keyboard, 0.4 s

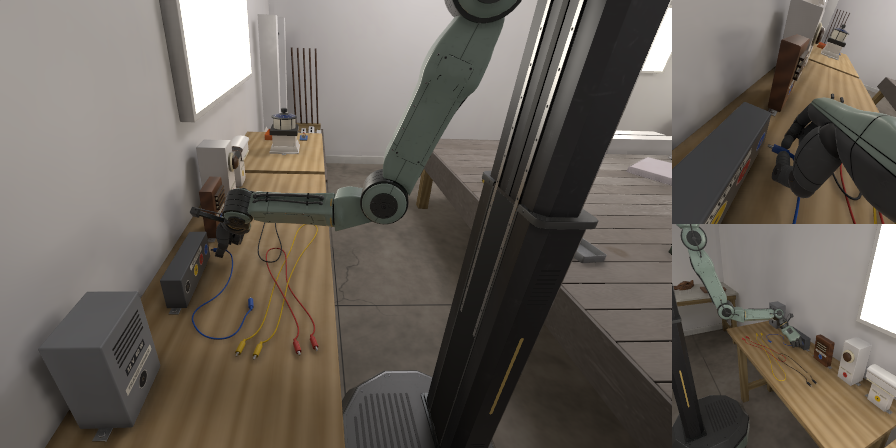R -315 591 867, -33 94 -2, -6 0 100, 0, tips 23 41 128, 25 67 130, 8 53 76, -14 51 68. Base. Camera 627, 2 49 87, 100 -4 0

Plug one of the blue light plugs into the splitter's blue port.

> a15
